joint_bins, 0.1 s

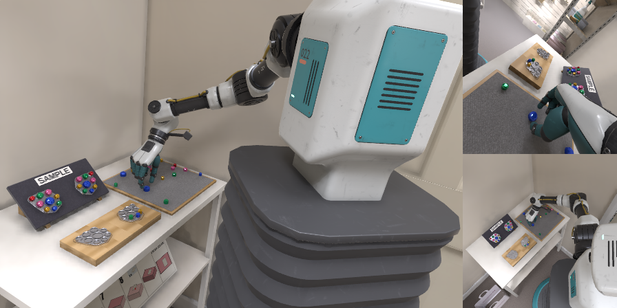R joints -14 61 71 107 -59 -87, 280 -537 42, 0 0 -100, 65 76 0, 18, tips 15 23 124, 15 70 126, 6 43 74, -10 40 66, -21 39 60. Torso joints 454. Base. Camera 316 467 591, -27 -88 -38, -96 23 15

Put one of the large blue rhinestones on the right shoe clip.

130 126 126 126 127 127 47 128 128 128 128 128 128 128 128 128 128 128 128 128 128 128 128 128 128 128
